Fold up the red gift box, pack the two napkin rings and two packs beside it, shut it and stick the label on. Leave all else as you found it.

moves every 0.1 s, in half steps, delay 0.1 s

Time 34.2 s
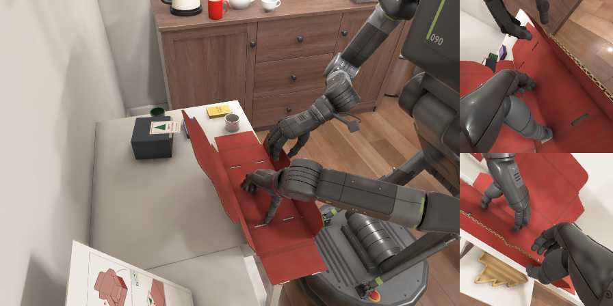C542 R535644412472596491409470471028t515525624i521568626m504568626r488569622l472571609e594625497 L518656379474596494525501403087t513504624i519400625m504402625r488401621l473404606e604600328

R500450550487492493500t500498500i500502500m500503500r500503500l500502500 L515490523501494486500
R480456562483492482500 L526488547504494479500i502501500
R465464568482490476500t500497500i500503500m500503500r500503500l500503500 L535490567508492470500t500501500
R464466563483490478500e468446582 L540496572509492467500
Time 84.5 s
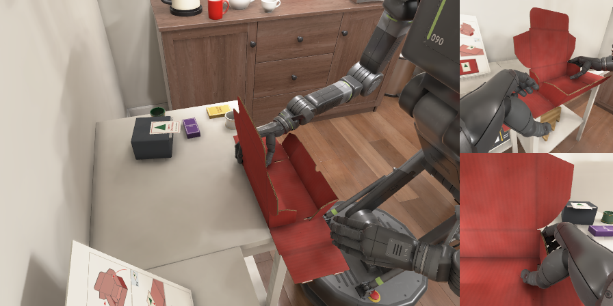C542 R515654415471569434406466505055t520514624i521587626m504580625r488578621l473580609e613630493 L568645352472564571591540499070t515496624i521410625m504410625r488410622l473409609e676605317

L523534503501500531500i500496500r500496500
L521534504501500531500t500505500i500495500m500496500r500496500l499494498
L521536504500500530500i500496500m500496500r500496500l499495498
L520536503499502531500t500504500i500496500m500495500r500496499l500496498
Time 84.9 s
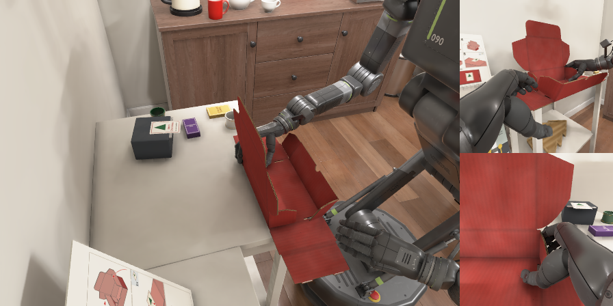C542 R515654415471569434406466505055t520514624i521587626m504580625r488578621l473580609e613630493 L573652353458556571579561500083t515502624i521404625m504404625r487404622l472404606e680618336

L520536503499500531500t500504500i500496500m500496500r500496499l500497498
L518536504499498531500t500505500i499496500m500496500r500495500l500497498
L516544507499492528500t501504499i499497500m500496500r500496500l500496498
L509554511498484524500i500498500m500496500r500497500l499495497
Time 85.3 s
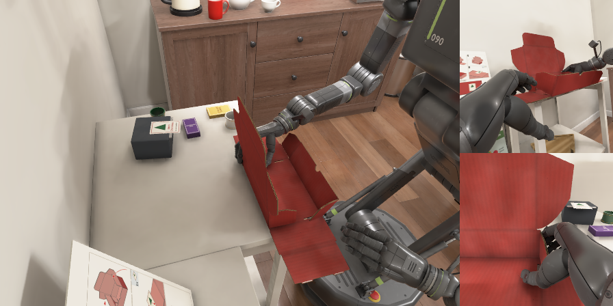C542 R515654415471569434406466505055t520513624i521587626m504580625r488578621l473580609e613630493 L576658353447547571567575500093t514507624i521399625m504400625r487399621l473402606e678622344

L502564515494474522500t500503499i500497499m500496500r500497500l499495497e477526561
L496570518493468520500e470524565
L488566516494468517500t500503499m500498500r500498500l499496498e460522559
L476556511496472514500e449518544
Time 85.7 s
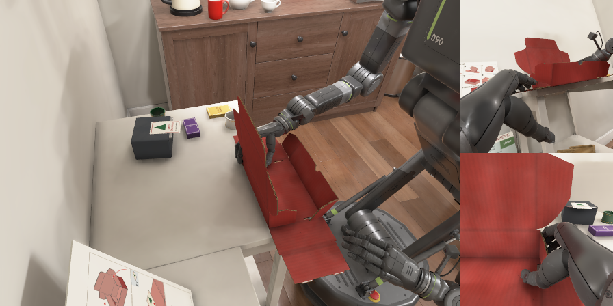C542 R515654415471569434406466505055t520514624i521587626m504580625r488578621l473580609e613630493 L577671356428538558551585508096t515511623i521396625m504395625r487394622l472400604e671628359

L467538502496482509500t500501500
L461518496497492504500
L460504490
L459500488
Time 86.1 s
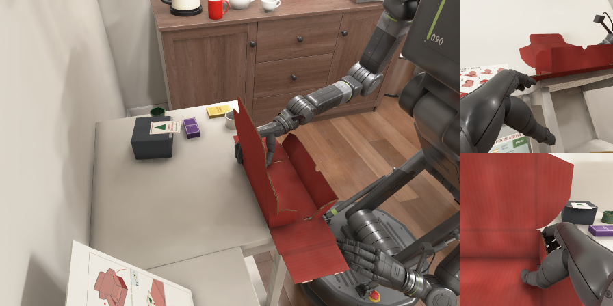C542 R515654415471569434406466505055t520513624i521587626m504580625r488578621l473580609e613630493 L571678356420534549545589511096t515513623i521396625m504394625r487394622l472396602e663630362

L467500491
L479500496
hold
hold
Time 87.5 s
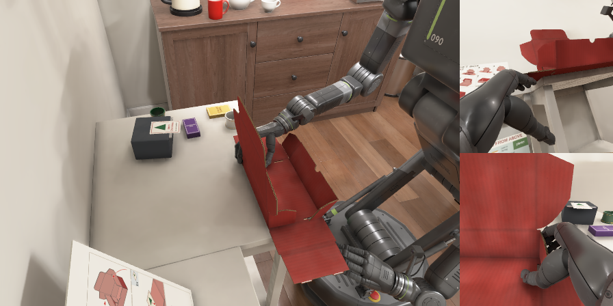C542 R515654415471569434406466505055t520513624i521587626m504580625r488578621l473580609e613630493 L565678354420535549545588511096t515512623i521396625m504394625r487394622l472396602e658630360

L495460496499504498500
L494448494500512496500
L493448495499522494500
L489454492495530491500e511486441
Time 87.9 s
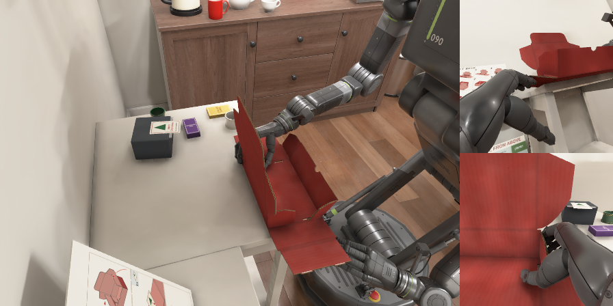C542 R515654414471569434406466505055t521514624i520587625m504580625r488578621l473580609e613630493 L565669354425537555548587507096t515512623i521396625m504395626r487394622l472396602e663629358

L486462492494534490500m501498499e496484427
L483466486493538488500i501496499e482482423
L483466486493538488500e472480426
L483464486491538484500i501493498
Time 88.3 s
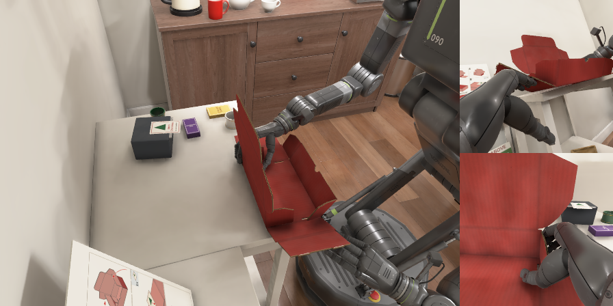C542 R515654414471569434406466505055t522514624i520587625m504580625r488578621l473580609e614630492 L563663352444545569555583490096t515512623i521399626m504393625r487394622l472396602e661626343

L484464488490534483500i501492497m500501500
L485462485488534482500i501492497
L486462487487534480500i501493497
L484460488484530479500i501492497
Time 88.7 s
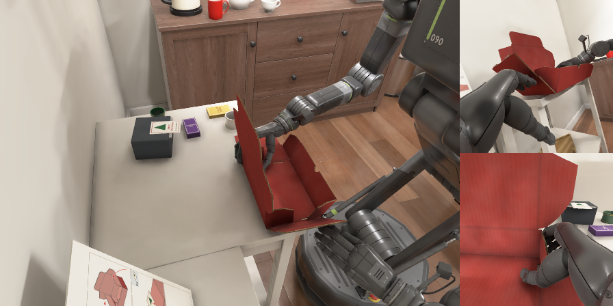C542 R515654414471569434406466505055t522514624i520587625m504580625r488578621l473580609e614630492 L561657350464555575560576473096t515512623i521397625m504394625r487394622l472396602e656622333

L483460494482528480500i501492497
L482454496478524480500i501492497
L482452501472520479500i501493497
L484448504469514481500i501495498
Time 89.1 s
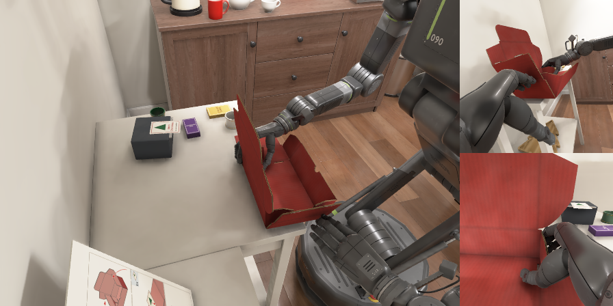C542 R515654414471569434406466505055t521514624i520587625m504580625r488578621l473580609e614630492 L559648348489571570563559450096t515512623i521391623m504394625r487394622l472396602e649613320

L484450509469512481500i501498499
L484452516468504484500
L483454523465494487500i501499500
L487456530464488493500i500499500
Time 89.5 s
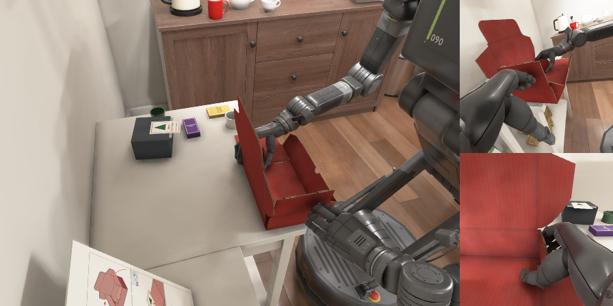C542 R515654414471569434406466505055t521514624i520587625m504580625r488578621l473580609e614630492 L557640350500586552567538436096t515512623i522391623m504394625r487394622l472396602e646606312

L490458531465488494500i500501500e502462467
L493472520477492497500e498472476
hold
L497498502500498500500i500499500
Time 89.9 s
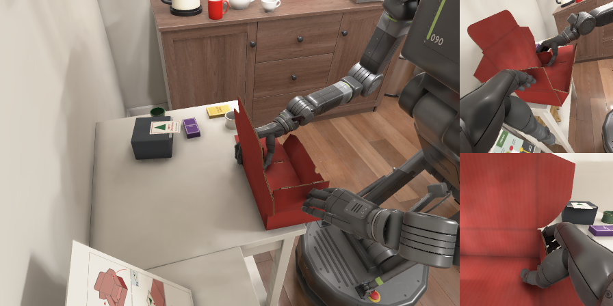C542 R515654414471569434406466505054t521514624i520587625m504580625r488578621l473580609e614630492 L555634353500593537572526435096t515512623i521394623m504394625r487394622l472396602e646600307

hold
hold
L503498517496488505500
L508494530490474510500
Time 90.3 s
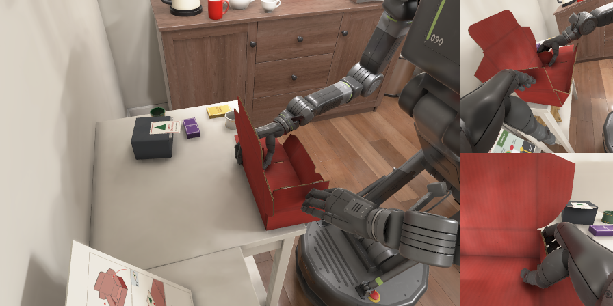C542 R515654414471569434406466505055t521514624i520587625m504580625r488578621l473580609e614630492 L555634354498593536573526437096t515512623i521394624m504394625r487394622l471396602e648600307

L513490539487468514500
L511490540490468515500
L507498537494468517500i501499499
L504504537497468520500
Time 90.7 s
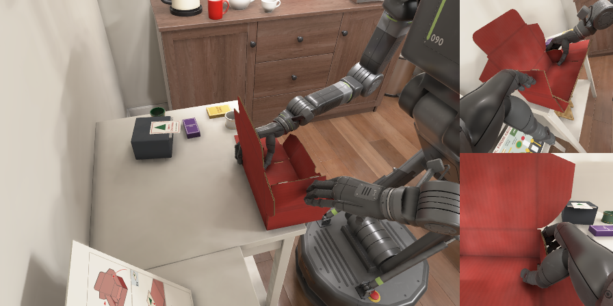C542 R515654414471569434406466505054t521514624i520587625m504580625r488578621l473580609e614630492 L557633361481594527583530453096t515512623i520396624m504394625r487394622l471396602e657600307

L503510535501470522500
L501514534502470524500i502499500
L500516532504470523500i502502501
L500518532504470523500t500499500i502504501
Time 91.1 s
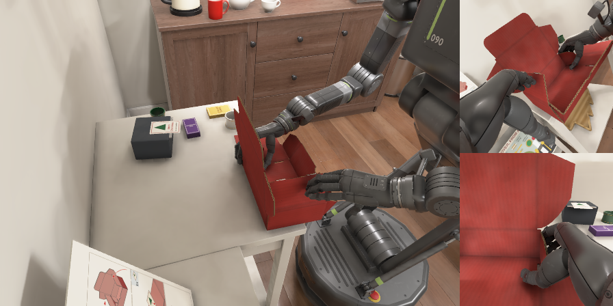C542 R515654414471569434406466505054t521514624i520587625m504580625r488578621l473580609e614630493 L557634366463590523585543469096t515512623i520396624m504394625r487394622l471396602e665608315

L500518532502470520500
L499518535498468517500t500499500i501506502m500502500r500502500l500501501
L496518539498464513500i501506502
L494516538498466508500t500497501i501506502m500504501r500503500l501502501
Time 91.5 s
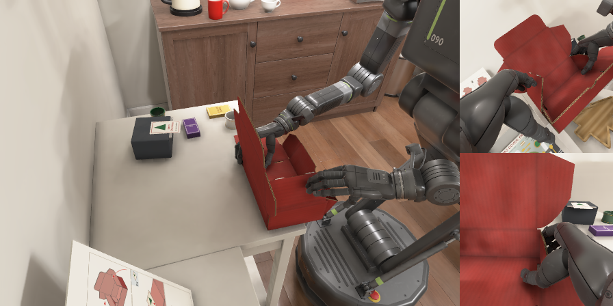C542 R515654414471569434406466505054t521514624i521587625m504580625r488578621l473580609e614630492 L557637372447583515583555487096t515511623i520401626m504395625r487395622l472397603e675621339

L491514525496482505500i502504501r500502500
L488512511495498503500t500496501i501501500m499503500r500503500l501500500
L485512502495508503500t500494501i501497499m499501500r500503500l500502501
L484508500497512504500t500491502i500498500m500501500r500505500l500504502
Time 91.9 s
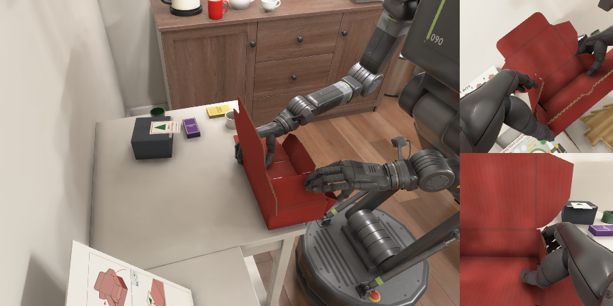C542 R515654414471569434406466505054t521514624i521587626m504580625r488578621l473580609e614630492 L555638376441581507581559495090t515507624i521405627m504399625r487398622l472398603e679626360

L484506500497512504500t500490501i500501500m500502500
L484504500497512504500r500504500l500504502
L484504500495512503500t500494501
L484506500495512503500t500495500i501501499m500502500r500503500l500503501
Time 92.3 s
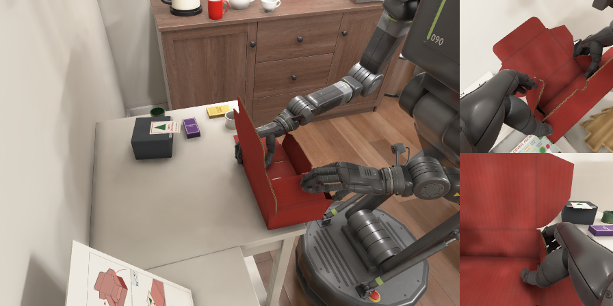C542 R515654414471569434406466505054t521514624i521587626m504580625r488578621l473580609e614630492 L553639375440579510578561488080t515498625i520406627m504401625r487403621l472403606e676625352

L484506500496512505500i501501500r500503500l500502501
L484506500497510502500t500498500
L487510505491512491500t500497500i501502500m500502500r500503500l500502501
L489514509484512479500
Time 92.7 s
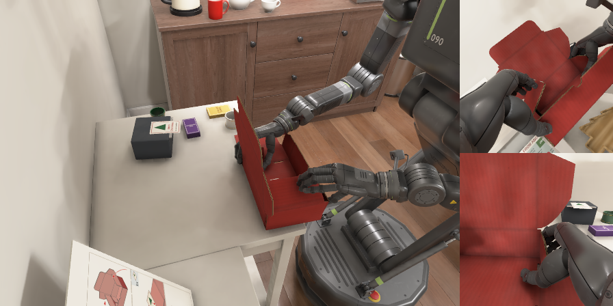C542 R515654414471569434406465505054t521514624i520587625m504580625r488578621l473580609e614630492 L550640376439578512576562480078t515497625i520406626m504402625r487407621l472405607e673624344

L490516510480514472500
L490516510480514472500t499496500i501502500m500502500r500501500l500501501
L492512507485510481500t499496500r500502500l500502501
Li500502500m500502500
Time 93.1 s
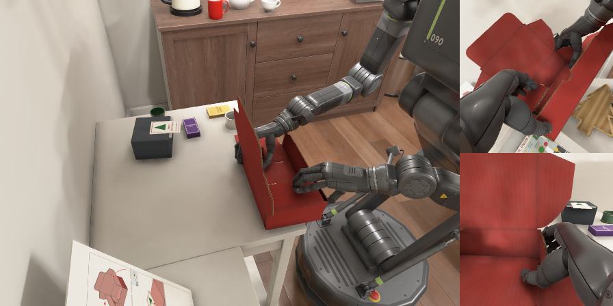C542 R515654414471569434406466505054t521514624i520587625m504580625r488578621l473580609e614630492 L549643377454588506582545466074t516495625i521408626m504405625r488409621l473408608e664623338

Lt499496500i500502500m500502500r500502500l500501500
Li500503500m500502500r500502500
Lt500496500m500502500l500501500
hold
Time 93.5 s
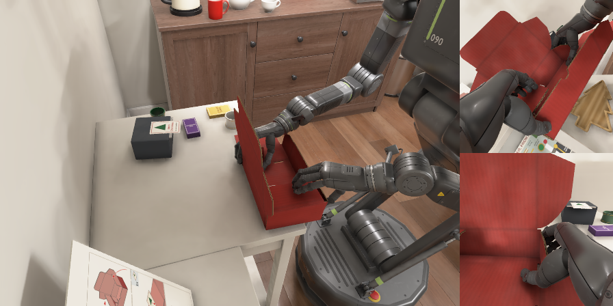C542 R515654414471569434406465505054t521514624i520587625m504580625r488578621l473580609e614630492 L549644377455589505583544465070t516493625i520409626m504407625r488411621l473410609e662623337

Lt500496500i501503500m500501500r500501500
Lt500496500m500501500r500502500l500501501
L497500499500502496500i500504500
L498500497498504492500i500503500m500501500l500502500
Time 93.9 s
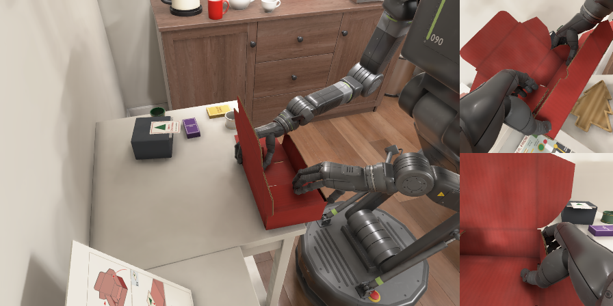C542 R515654414471569434406465505054t521515624i520587625m504580625r488578621l473580609e614630492 L549644377456590505583543465068t516492625i521410625m504408625r488413621l472411609e661623336

L498500492495506491500t499498500i500502500l500501500
L497498490495508491500t499502500i500499500m500499500r500497500l500497499
L498498488494512490500t499508499i500495500m500497500r500492500l500495499
L495498487496518489500t499510499i500495500m500496500r500491500l500494498
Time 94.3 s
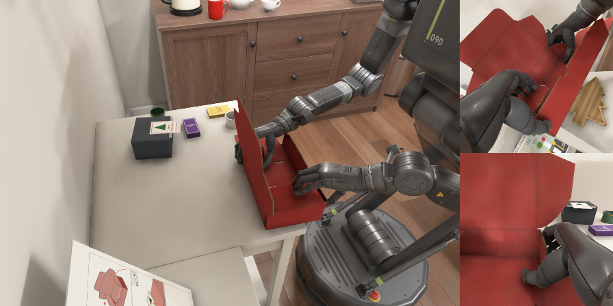C542 R515654414471569434406465505054t521515624i520587625m504580625r488578621l473580609e614630492 L550643376462592505583537459072t516495625i521408625m504407625r488410622l472408608e657620331

L493500488497526490500t499508499i500496500l500495498
L489500485498532492500t499505500i500496500m500496500r500496500l500496498
L488500486499538494500t500501500i500499500m500499500r499500500l500498499
L485500485502540495500t500499500r500501500e453448444
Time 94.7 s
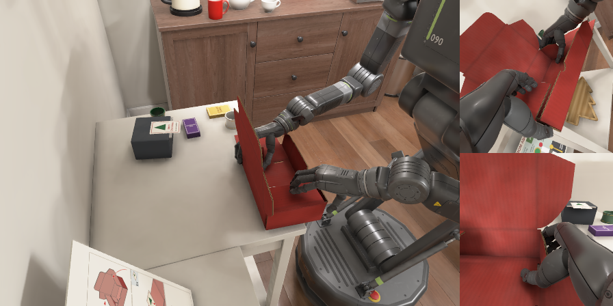C542 R515654414471569434406466505054t521515624i520587625m504580625r488578621l473580609e614630492 L549643373468594510575531442085t515503624i521403625m504403625r487403622l473405607e649611318

L482500489503540496500r500503500l499500500
L481500490503540496500t500490501i500506501m500503500
L480498493501540497500t501480501i500511501m500506500r500503500l500501500
L479498496501542497500t501467498i500518501m500510500
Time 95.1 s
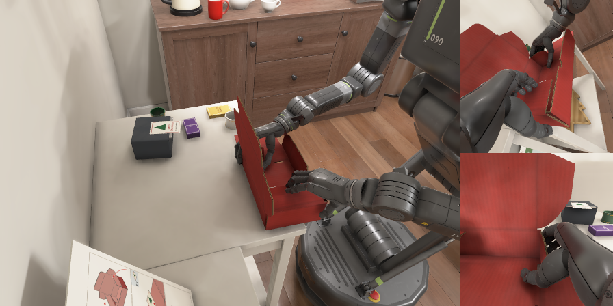C542 R515654414471569434406466505054t521514624i520587625m504580625r488578621l473580609e614630492 L545643371474595519557531424070t515492625i521407626m504406625r487406622l473408608e640604311

L480498497501542497500t501473496i500517500m500510500r500503500l499500500
L478498498498540497500t499513499i500498499m500501500l499498500
L476496502498540497500t499518499i500494499m500498500r500503500l499499500
L476498502498542497500t499520499i500492499
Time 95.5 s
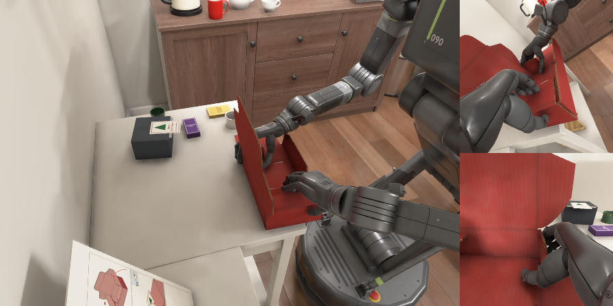C542 R515654414471569434406466505054t521515624i520587625m504580625r488578621l473580609e614630492 L543643370481595524537529412056t515486625i521415626m504413625r487409622l472409609e632603312

L479502500494534497500t500503499i500499499m500502500r500504500l500502501
L485510502486518496500t500496500l500503501
L491516500481504495500t500493500i500505500m500505500r500505500l500505500
L493518499481500495500t500494501i500505501m500502501
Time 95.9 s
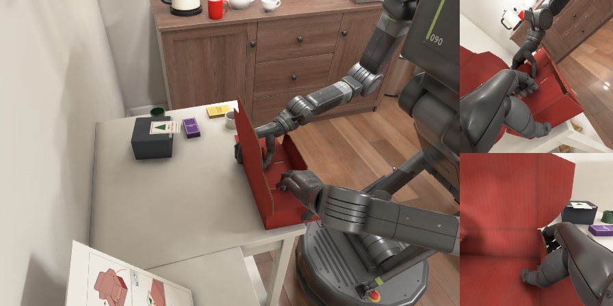C542 R515654414471569434406466505054t521514624i520587625m504580625r488578621l473580609e614630492 L539644371488597520521522405064t515493624i521413625m504413625r487414622l472413610e620601316

L494518497482500496500t501486500i500510500m500505500r500505500l500504499
L497518495482500496500t501475497i500515499m500508499r500506500l500504500
L499524494482498496500t501485498i499510499m500505499l500504500
L500530496479498496500t500493499i500509500m500506500r500506500l500506500
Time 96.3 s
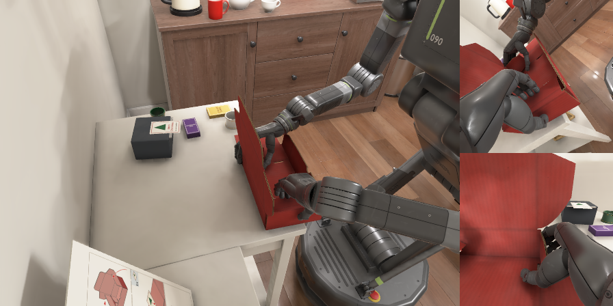C542 R515654414471569434406466505054t521514624i520587626m504580625r488578621l473580609e614630492 L539648369491599508521510403040t516477623i521422625m504421624r487421622l472419609e617600317

L501530497484500495500t500498500m500505500r500508500l500508500
Lt500500501r500507500l500507500
L499506498497500499500m500503500r500506500l500506500
Lt500502500r500504500
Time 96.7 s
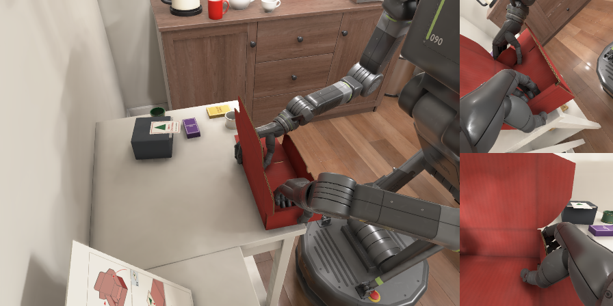C542 R515654414471569434406466505054t521514624i520586626m504580625r488578621l473580609e614630492 L539652368493600501521502402034t516476624i521427625m504426624r487429622l472427609e616600318

Lt500502500
Lt499509500i500494500m500495500r500490500l500491500
Li500492501m500494501r500488500
Li499492500l500492500
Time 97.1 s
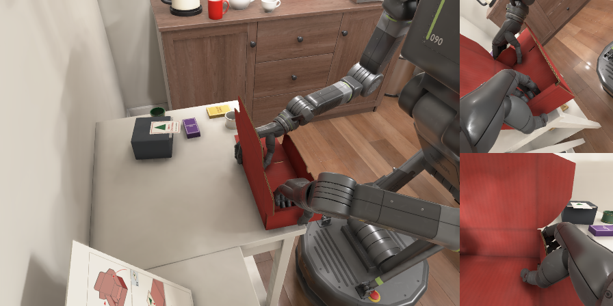C542 R515654414471569434406466505054t521514624i520586626m504580625r488578621l473580609e614630492 L539652368493600500521502402046t515483624i521422625m504422625r487422622l472422609e616600318

Li499496500r500498500
hold
Li500502500
L498504501497500499500t500498501i501504500r500503500l500502500
L496512505494500497500i501505500
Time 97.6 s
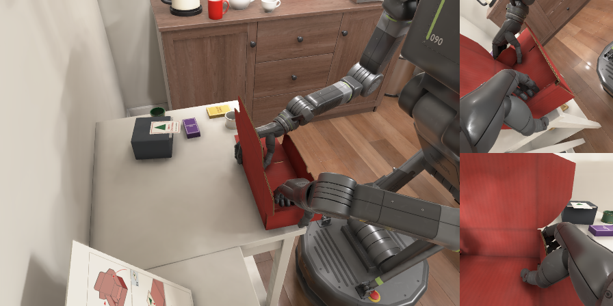C542 R515654414471569434406466505054t521514624i520586626m504580625r488578621l473580609e614630492 L539652368493600500522502402050t515485624i520419625m504420625r487420622l472419609e616600318

L494516506493500495500t501494500i500502500m500502500r500504500l500504500
L495514503493500495500t501493499i500502500
L497508499t501493499i500503500m500504500r500504500l500503500
L500504496t500495499i500504499m500504499r500504500l500503500
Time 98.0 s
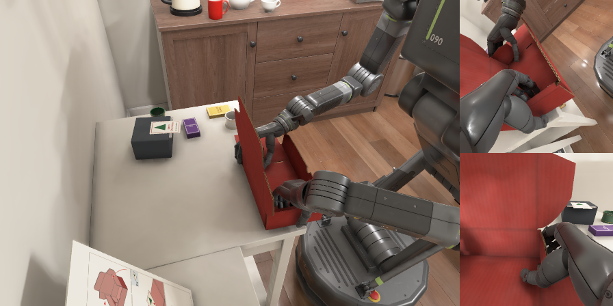C542 R515654414471569434406466505054t521514624i520586626m504580625r488578621l473580609e614630492 L538654369495600496522498402043t515480624i521421625m504421626r487424622l472423609e614600319

Lt500496499i500504499m500504499l500503500
L502500495t500495499i500504499m500504499l500503500
L500498496r500502499
L500498496t500495500i500504500m500503500r500502499
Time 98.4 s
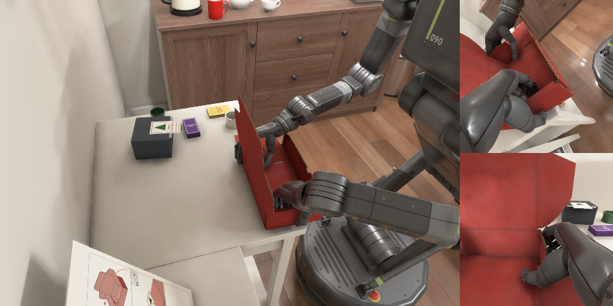C542 R515654414471569434406466505054t521514624i520586626m504580625r488578621l473580609e614630492 L538655368496600496521497402035t515475623i521425625m504425625r487427622l472426609e614600319

L500496496t500495500i500505500m500504500l500501500
L500496496t500494499i500505500m500504500l500502500
L500496496t501492498i500507499m500505499l500503500
Lt501491498i499507499m500506499l500503500
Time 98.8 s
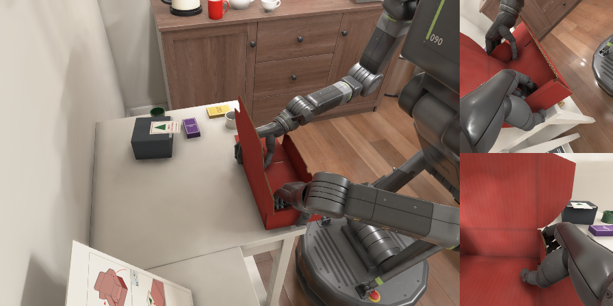C542 R515654414471569434406466505054t521514624i520586626m504580625r488578621l473580609e614630492 L539655367496600496521497402028t515471623i521428625m504428625r487429621l472428609e614600319

L501496497t501491498i499507499m500506499r500501500l501503500
L501496497t500490498i500508499m500506499
L502494495t501489497i500509499m500507499l500502500
Lt501487496i500510498m500508498r500501500l500502500
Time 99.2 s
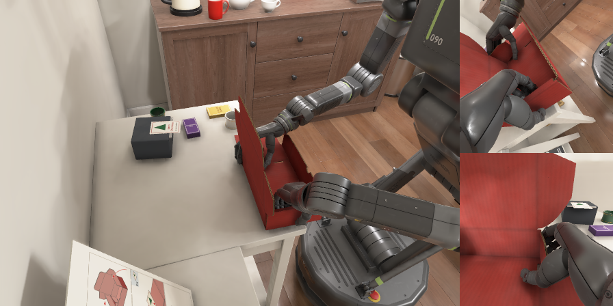C542 R515654414471569434406466505054t521514624i520586626m504580625r488578621l473580609e614630492 L539654367496600496521497402023t516468623i521430625m504430625r487429621l473432609e614600318

L502494495t501486495i499512497m500509497l500502500
L502496495t501484495r500502500l500502500
L501496493i500512497m500509497
L500496496t502483494i500513497
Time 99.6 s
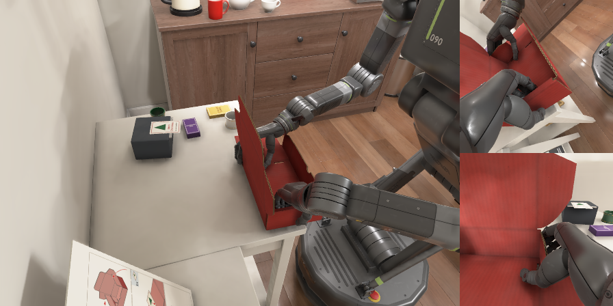C542 R515654414471569434406466505054t522514624i521586626m504580625r488578621l473580609e614630492 L539654366496600496521497402022t515467623i521430625m504430625r487431621l472434609e615600318

Lt502483494i500514496m501510497r500502500l500501500
Lt502482493i499514496m501510497r500502500
hold
Lt502481492i500512496m500508497r500502500l500501500
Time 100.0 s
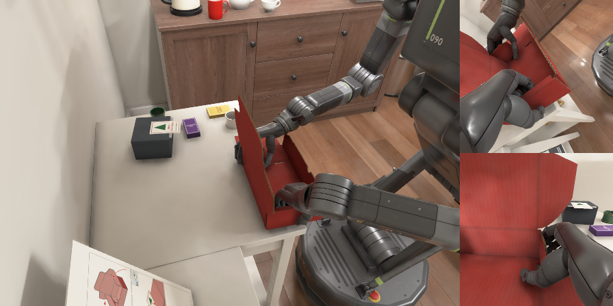C542 R515654414471569434406466505054t522514624i521586626m504580625r488578621l473580609e614630492 L539653366496600496521497402013t516463622i521435624m504435625r488433621l472435609e615599318

L499498503t502481492i500512496m500508497r500502500
Lt502480492r500503500l500501500
Lt502480492i499511497l500501500
Lt502480491i499510497m500506498r500503499l500502500
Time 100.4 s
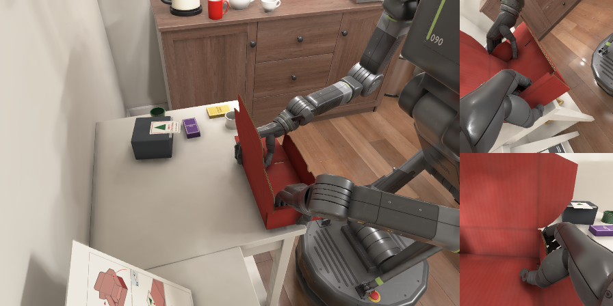C542 R515654414471569434406466505054t522515624i520586626m504580625r488578621l473580609e614630492 L539654365496600495522496402005t516460621i521440623m504439623r488435621l472436609e615599318

Lt502479490i499511496r500503499l500502500
Lt502477490i500512496m500507498l500502500
Lt503476489i500513496m500507498l500502500
Lt503475487i500514495m500508497r500501500
Lt503473486i499516494m500510496l500502500
Lt503472486r500502500
hold
Ll501502499
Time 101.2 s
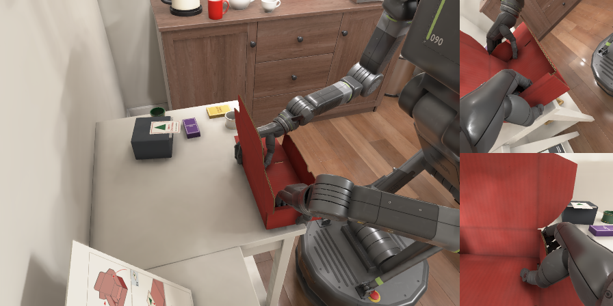C542 R515654414471569434406466505054t522515624i520586626m504580625r488578621l473580609e614630492 L539654365496600495521496402003t515459622i521441624m503441624r487440620l472441609e615599318

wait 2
L498504505
L498510505
L498510505r501502500
L498506505t503475488i500514495m501508497l499500500
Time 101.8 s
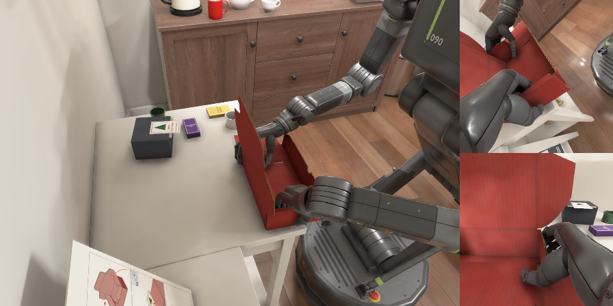C542 R515654414471569434406466505054t521515624i521586626m504580625r488578621l473580609e614630492 L539655365496600496521497402003t515460622i521441624m503441624r488440621l472441609e615600318

R501510502 Lt501481492i500510497m501506498r500501500
Lt501488495i500506498m501504499
Lt500495498i499502499m500501499l501500500
Lt500500499i499499500m499500500r500499500
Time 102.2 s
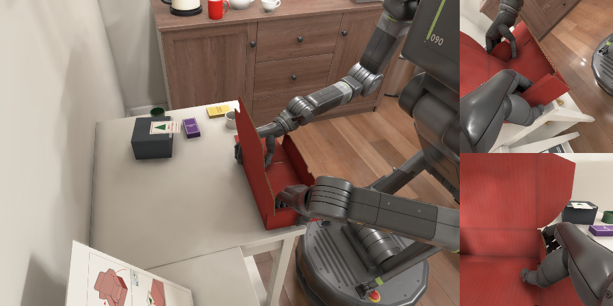C542 R515654414471569434406466505054t521515624i521586626m504580625r488578621l473580609e614630492 L539655365495600496522497402005t516461623i521441624m504441624r488440621l472441609e615600318

Lt500500499i500498500m499498500r500498500l501499500
Lt500499500i500499500l500499500
L499500503t500499500i500499500m500498500r500498500l500498500
L499490503t500502500i500496500m500496500r500496500l499496500
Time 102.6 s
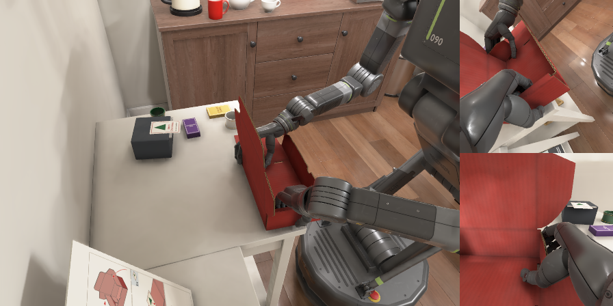C542 R515654414471569434406466505054t521515624i521586626m504580625r488578621l473580609e614630492 L539656366496600496522497402009t515463623i521439624m503439624r488439621l473440609e615600318

L499468503505500502500t500509500i500493500m500495500r500495500l500491500
L498444501511500503500t500508501i500496501m500498501r500498501l500494500
L501426497514500504500t500511501i500494501m501495501r500495501l500493500
L502424492515500503500t500506501
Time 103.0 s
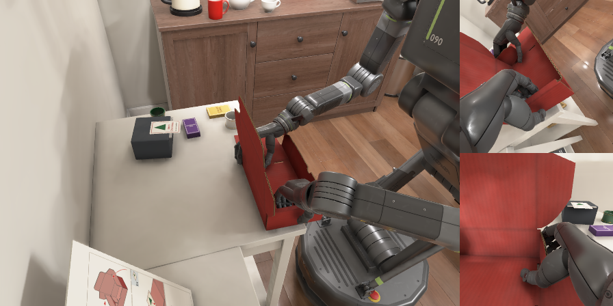C542 R515654414471569434406466505054t521515624i521586626m504580625r488578621l473580609e614630492 L539648366494600500521501402022t515471624i521434625m503435625r488434621l473432609e616599317

L507438471523500503500t500506501i500495500m500494500r500494500l500494500
L506460453525500504500m500496500r500496500
L505496460518500504500t500502500m500497500
L502520483
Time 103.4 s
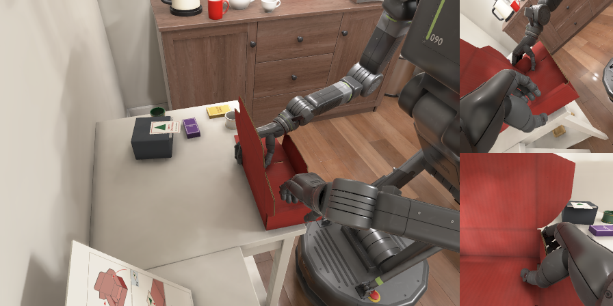C542 R515654414471569434406466505054t521515624i521586626m504580625r488578621l473580609e614630492 L540638359491598515521517404035t515478625i521428625m504428625r488428622l473426609e621597312

L500530500
L499524503
L500528500
L500532500i500499501
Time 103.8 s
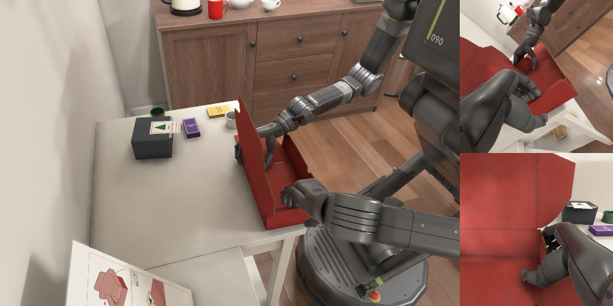C542 R515654414471569434406465505054t521515624i521587626m504580625r488578621l473580609e614630492 L540640360490598518521520404035t515479624i521428625m504428625r488427622l473425609e621598313

L499532498
hold
L500532500i500498501
hold
Li500498502
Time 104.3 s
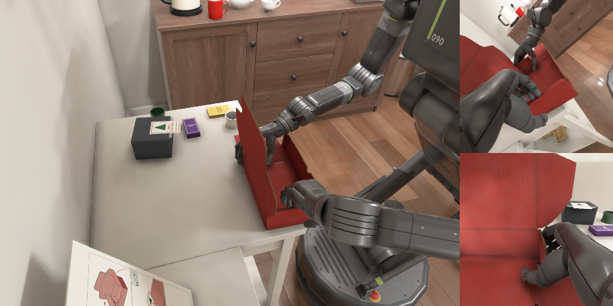C542 R515654414471569434406465505053t521515624i521586626m504580625r488578621l473580609e614630492 L540640360490598519521521404035t515478624i521428625m504427625r488427622l473425609e621598313

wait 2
R499498503t494494500i501500500m500501500r500502500l499501500
R500488504t494489501i500505500m500508500r500509501l500505500 Li499497502
R498486505t495483500i500509500m500515500r500516500l499514498
R497490504t497485500i500509500m500515500r500517500l500515497
